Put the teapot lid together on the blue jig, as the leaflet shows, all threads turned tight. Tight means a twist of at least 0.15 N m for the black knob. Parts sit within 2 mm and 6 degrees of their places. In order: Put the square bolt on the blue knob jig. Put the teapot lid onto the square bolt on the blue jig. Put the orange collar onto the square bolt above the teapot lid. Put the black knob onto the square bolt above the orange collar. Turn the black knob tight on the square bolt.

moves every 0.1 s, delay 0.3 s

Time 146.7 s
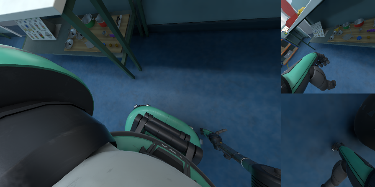C573 R591723208567564538445577468096t515464606i521630607m504630608r488631604l470623586e568590198 L356584286500600500567500425060t515491624i521416625m504416625r488415622l472413609e410552194 E531554

Ri500500501
Rm500504499
hold
R500500501501500497500
hold
R501499501i500500499
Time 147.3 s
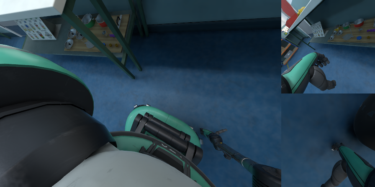C573 R591723208566564538444577468096t515464606i521630607m504629609r488631604l470623586e569589198 L356584286500600500567500425060t515491624i521416625m504416625r488415622l472413609e410552194 E531554

Rm500505498
R500498501
R500498501
hold
R500498500
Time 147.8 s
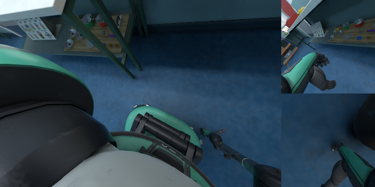C573 R591722208567564538445577468096t515464606i521630607m504630608r488631604l470623586e570589198 L356584286500600500567500425060t515491624i521416625m504416625r488415622l472413609e410552194 E531554

hold
R500497500m499501499
Rm500498501
R501497500m500497501
R501496500
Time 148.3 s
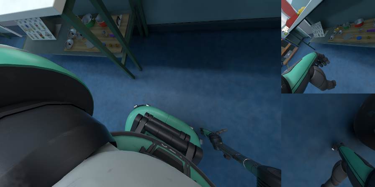C573 R591722208568562539446578469096t515464606i521630606m504634607r488631604l470623586e571589198 L356584286500600500567500425060t515491624i521416625m504416625r488415622l472413609e410552194 E531554

R500496500
R499497500
R501497500
hold
hold
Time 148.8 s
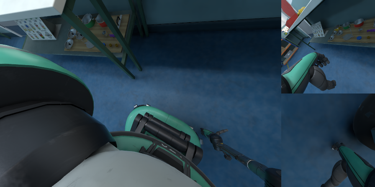C573 R591720208568562539446578469096t515464606i521630606m504631608r488631604l470623585e574587197 L356584286500600500567500425060t515491624i521416625m504416625r488415622l472413609e410552194 E531554

hold
R500499501499500500500
R502498501497501498500
R503497501496501497500
R503497501495501498500
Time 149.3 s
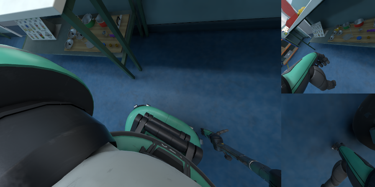C573 R591719208568562539446578469096t515464606i521630606m504631608r488631604l470623585e576586197 L356584286500600500567500425060t515491624i521416625m504416625r488415622l472413609e410552194 E531554

R504497501495501498500
R504497501495502497500
R502497501495502497500
R503496502495501497500
R504497501495501497500
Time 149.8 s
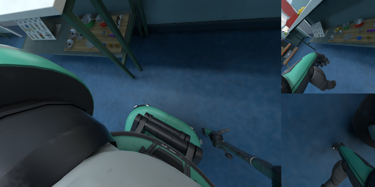C573 R593718209571562533449578464096t515464606i521630606m504631608r488631604l470623585e577586200 L356584286500600500567500425060t515491624i521416625m504416625r488415622l472413609e410552194 E531554

R504497501495501497500
R504497501495501497500
R503497501495501497500
R502498501496501498500
hold
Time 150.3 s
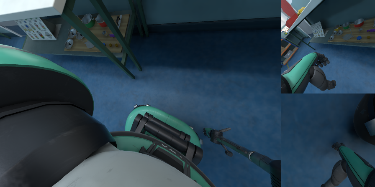C573 R595716209575561526452577458096t515464606i521630606m504631608r488631604l470623585e577586204 L356584286500600500567500425060t515491624i521416625m504416625r488415622l472413609e410552194 E531554

hold
hold
Rt505503503i501501500
Rt531525512i504506497m501505500r499502500l499502498
Rt556561508i508511493m501515498r496507498l495502498
Rt554594488i509511491m501519495r493510496l489501498
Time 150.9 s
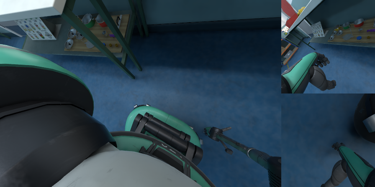C573 R596716209577560522454576454096t515464606i521630606m504631608r488631604l470623585e576586205 L356584286500600500567500425060t515491624i521416625m504416625r488415622l472413609e410552194 E531554

Rt525595469i509509490m501518490r491513491l486500499
Rt500564472r494508494l490500498
Rt490531485i503503496m501505496l491499498
Rt493512495r499502498
Rt495505499i499497504m500498503r499500500l497499501
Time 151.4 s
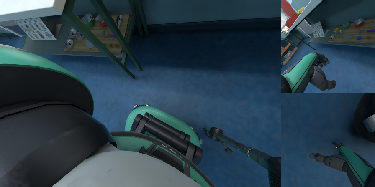C573 R596716209577560522454576454078t580555603i532643597m505652602r481643599l459624584e576586205 L356584286500600500567500425060t515491624i521416625m504416625r488415622l472413609e410552194 E531554

Rt498502499i499492510m500492510r500494507l501495506
Rt499501499i498488513m500488513r501489512l503490511
Ri499494506m500489511
Ri499495504m500497502r501495504
Rm500497502r500503497
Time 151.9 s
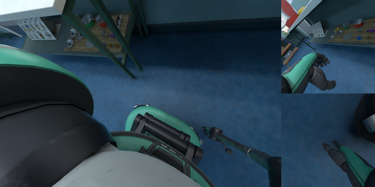C573 R596716209577560522454576454044t569588587i534640600m506652604r478642601l452620586e576586205 L356584286500600500567500425060t515491624i521416625m504416625r488415622l472413609e410552194 E531554

Rr500503496
Rm500498502
Rr499503496
Rr499503496
hold
hold
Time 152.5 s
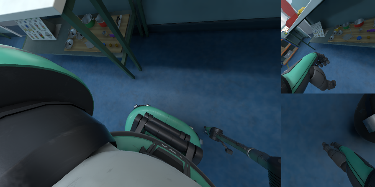C573 R596716209577560522454576454036t569588587i532633606m506643612r479633609l454614593e576586205 L356584286500600500567500425060t515491624i521416625m504416625r488415622l472413609e410552194 E531554

Rr499507492
R500501499t499501500i500498502m500499501l500499501
R499501499t497502499
R498502499i500498502l500499501
Rt497502499l500499501
R499502499t498502499i500499501
hold
Rt499501500
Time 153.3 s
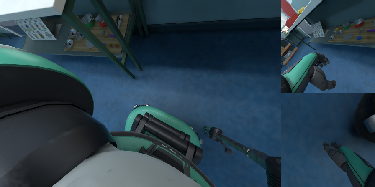C573 R596716209577560522454576454032t566590586i532631608m506642613r478637606l454613594e575586205 L356584286500600500567500425060t515491624i521416625m504416625r488415622l472413609e410552194 E531554

Rt499500500
R500500500
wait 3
R500501500
hold
R500501500
R500501500
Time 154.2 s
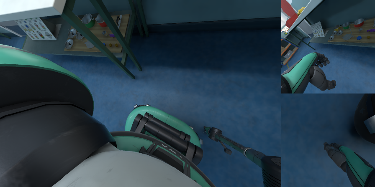C573 R595717209577560522454576454030t563591585i532631609m506642613r478637606l454612595e574587205 L356584286500600500567500425060t515491624i521416625m504416625r488415622l472413609e410552194 E531554

R500501500
R500501500
R500501500
R500501499
R500501499
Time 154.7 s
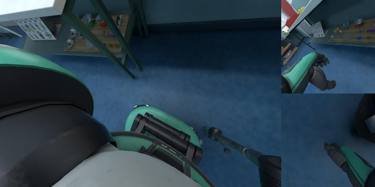C573 R595718209577560522454576454030t563591585i532631609m506642613r478637606l454612595e572588205 L356584286500600500567500425060t515491624i521416625m504416625r488415622l472413609e410552194 E531554

R500501500
R500501501
R500501500
R500501500
R500501500
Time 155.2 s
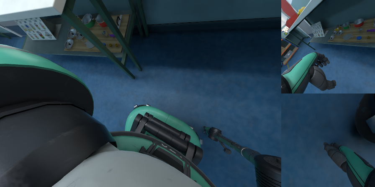C573 R596718208577560522454576454030t563591585i532631609m506642613r478637606l454612595e570588205 L356584286500600500567500425060t515491624i521416625m504416625r488415622l472413609e410552194 E531554

R500501500
R500500500m500499500
hold
Rm500499501
Rm500497502
